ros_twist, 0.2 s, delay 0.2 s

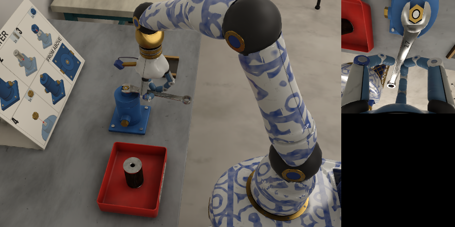R 418 -230 144, -3 7 -100, -37 -93 -5, 20, tips 0 -16 131, 12 16 133, -2 18 133. Base. Camera 281 442 861, 9 -64 -76, -99 -13 0

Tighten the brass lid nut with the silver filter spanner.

twist: {linear: {x: 0.017, y: 0.031, z: -0.004}, angular: {x: 0.00, y: 0.02, z: -0.46}}
gripper: {position: 0.008}
thumb: {thumb_x: 0.000, thumb_y: 0.000, thumb_z: 0.000}
index: {index_x: 0.000, index_y: 0.000, index_z: 0.000}
middle: {middle_x: 0.000, middle_y: 0.000, middle_z: 0.000}
cmd_vel: {linear: {x: 0.000, y: 0.000}, angular: {z: 0.00}}
